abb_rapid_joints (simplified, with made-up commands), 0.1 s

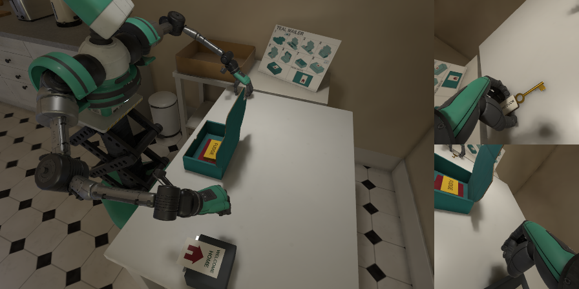R joints 62 49 -34 69 95 -72 -53, 631 -318 871, 10 14 -99, 57 80 17, 0, tips 21 44 80, 17 48 124, 6 43 74, -10 40 66, -22 39 60. L joints 77 93 -90 99 82 -29 8, 485 488 765, 0 0 -100, -100 5 0, 46, tips 15 -14 124, 21 -75 125, 4 -74 125, -13 -75 122, -27 -79 110. Torso joints 188. Base. Camera 758 -655 1476, -25 68 -69, 94 35 1
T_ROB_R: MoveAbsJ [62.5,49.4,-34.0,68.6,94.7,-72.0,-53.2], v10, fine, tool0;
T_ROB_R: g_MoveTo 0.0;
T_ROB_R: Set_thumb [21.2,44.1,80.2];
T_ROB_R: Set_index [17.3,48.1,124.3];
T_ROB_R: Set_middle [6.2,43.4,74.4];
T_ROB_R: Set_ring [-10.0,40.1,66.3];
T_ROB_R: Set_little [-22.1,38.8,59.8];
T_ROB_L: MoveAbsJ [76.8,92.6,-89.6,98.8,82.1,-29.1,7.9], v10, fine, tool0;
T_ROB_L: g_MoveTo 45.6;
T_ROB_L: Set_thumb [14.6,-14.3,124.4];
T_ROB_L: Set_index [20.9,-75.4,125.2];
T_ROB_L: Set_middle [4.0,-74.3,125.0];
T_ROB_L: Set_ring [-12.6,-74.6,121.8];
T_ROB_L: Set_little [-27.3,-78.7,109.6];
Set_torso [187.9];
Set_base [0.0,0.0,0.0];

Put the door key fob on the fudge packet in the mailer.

T_ROB_R: MoveAbsJ [62.5,49.4,-34.0,68.6,94.6,-72.0,-53.2], v10, fine, tool0;
T_ROB_R: Set_thumb [21.7,44.7,80.9];
T_ROB_R: Set_index [16.5,47.9,124.9];
T_ROB_R: Set_middle [6.2,43.4,74.3];
T_ROB_R: Set_ring [-10.1,40.0,66.6];
T_ROB_R: Set_little [-21.8,38.6,59.9];
T_ROB_L: MoveAbsJ [76.7,92.8,-89.7,98.9,82.0,-29.0,7.8], v20, fine, tool0;
T_ROB_L: g_MoveTo 36.8;
T_ROB_L: Set_thumb [14.6,-18.7,124.4];
T_ROB_L: Set_index [21.0,-70.4,125.2];
T_ROB_L: Set_middle [4.0,-69.3,125.0];
T_ROB_L: Set_ring [-12.6,-69.6,121.8];
T_ROB_L: Set_little [-27.3,-75.7,109.6];
Set_base [0.0,0.1,0.0];
